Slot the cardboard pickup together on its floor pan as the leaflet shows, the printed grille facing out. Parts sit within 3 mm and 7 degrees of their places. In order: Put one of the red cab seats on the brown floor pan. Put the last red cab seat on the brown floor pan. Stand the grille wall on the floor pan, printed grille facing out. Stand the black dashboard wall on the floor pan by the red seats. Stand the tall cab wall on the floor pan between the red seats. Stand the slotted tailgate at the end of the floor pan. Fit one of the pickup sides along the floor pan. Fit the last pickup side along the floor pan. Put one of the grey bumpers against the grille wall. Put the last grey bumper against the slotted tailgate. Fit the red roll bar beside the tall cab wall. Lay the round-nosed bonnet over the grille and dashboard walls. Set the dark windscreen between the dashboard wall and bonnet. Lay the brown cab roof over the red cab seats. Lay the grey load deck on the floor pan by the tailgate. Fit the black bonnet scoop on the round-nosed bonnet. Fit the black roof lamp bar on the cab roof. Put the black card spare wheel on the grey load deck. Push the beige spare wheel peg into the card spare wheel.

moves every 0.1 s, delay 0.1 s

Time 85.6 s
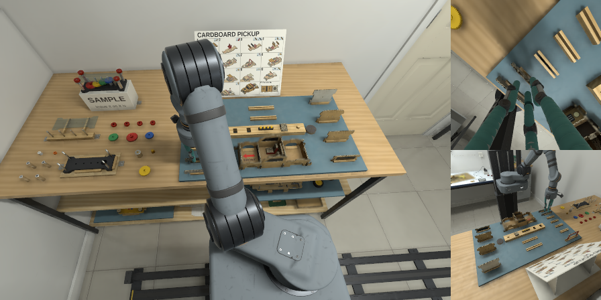C557 R474675356500600499493501600028e486554324

hold
hold
R500500501
hold
R500500500
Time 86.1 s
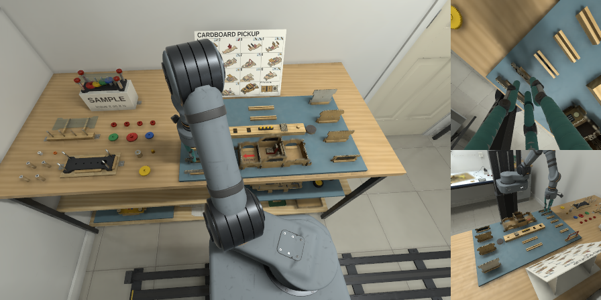C557 R474675356500600499493501600028e486554324

hold
hold
R501504501
R502508502
R501510503500500499500
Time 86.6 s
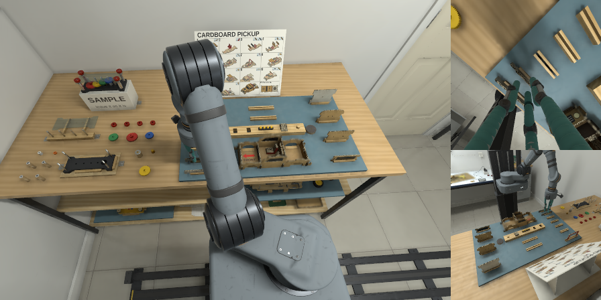C557 R474677356500600499493501600028e486555325

R500509503
hold
R500501501
R500500500500500500480
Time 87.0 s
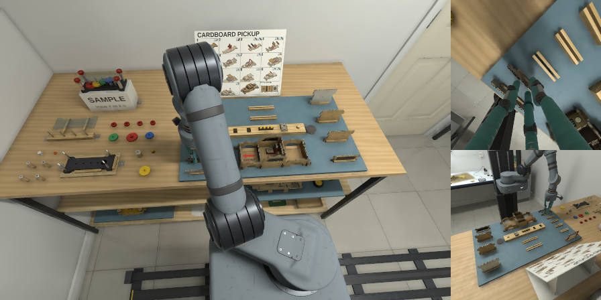C557 R474679357501600499493501600028e485557327

hold
hold
hold
hold
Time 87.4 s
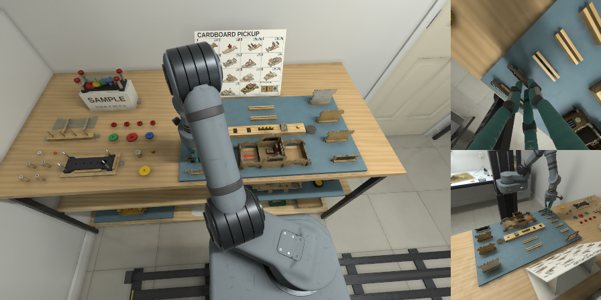C557 R474679357501600499493501600010e485557327

hold
hold
hold
R500497500
R500493500
